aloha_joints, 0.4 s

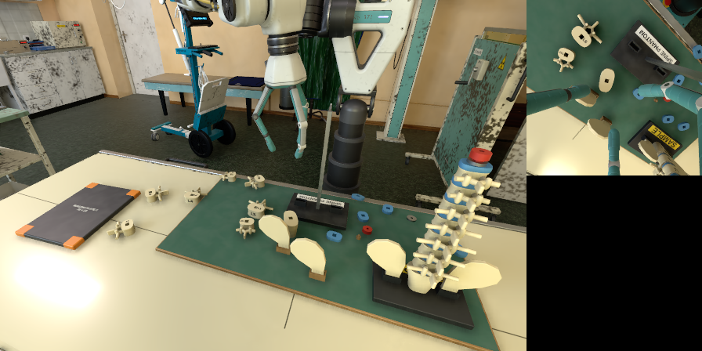R joints 107 44 -108 97 -74 79 129, 507 -128 996, -5 10 -99, -18 98 11, 68, tips 0 -41 199, 35 20 199, -35 20 199. Torso joints 371. Base. Camera 1051 3 1253, -80 -30 -52, -34 94 -1
[1.861, 0.766, -1.884, 1.686, -1.297, 1.382, 2.249, 0.39, 0.000, -0.041, 0.199, 0.035, 0.020, 0.199, -0.035, 0.020, 0.199, 0.371, 0.000, 0.000, 0.000]

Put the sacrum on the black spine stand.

[1.589, 0.749, -1.887, 1.557, -1.334, 1.167, 1.903, 0.39, 0.000, -0.041, 0.199, 0.035, 0.021, 0.199, -0.035, 0.020, 0.199, 0.371, 0.000, 0.000, 0.000]
